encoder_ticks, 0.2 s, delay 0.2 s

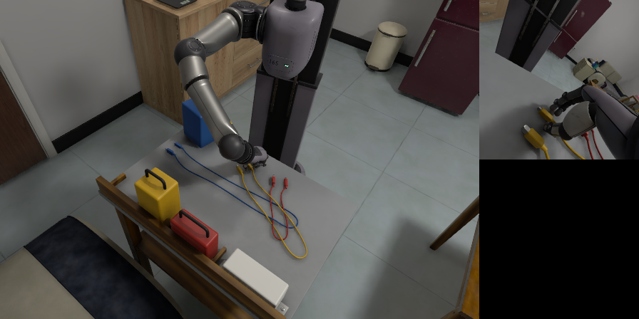R joints 91 17 62 76 142 73 80, 404 28 19, -14 -6 -99, -79 61 7, 19, tips 11 17 104, 20 48 105, 5 48 105, -8 34 56. Torso joints 708. Base. Camera 1082 193 788, -65 -20 -73, -37 93 7
3084,2237,2752,2913,3667,2880,2963,19,11,17,104,20,48,105,5,48,105,-8,34,56,708,0,0,2048

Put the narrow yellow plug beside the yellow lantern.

3077,2234,2750,2900,3665,2882,2955,19,11,17,104,20,48,105,5,48,105,-8,34,56,708,0,0,2048
